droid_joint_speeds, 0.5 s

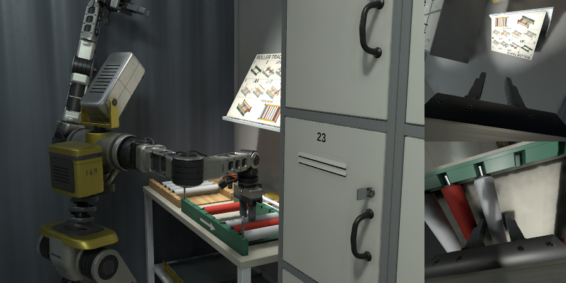R joints 86 114 -89 118 -90 87 -150, 235 -500 42, 0 0 -100, 43 90 0, 42. L joints 168 -7 128 17 112 102 163, 312 43 757, 40 -87 -28, 88 45 -13, 41. Torso joints 356. Camera -980 -1346 551, 76 62 -16, 63 -78 -1

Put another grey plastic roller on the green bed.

[0.06, 0.00, 0.13, 0.00, 0.07, 0.17, 0.01, 0.62, 0.00, 0.00, 0.00, 0.01, 0.00, 0.00, 0.00, 0.63, 0.000]
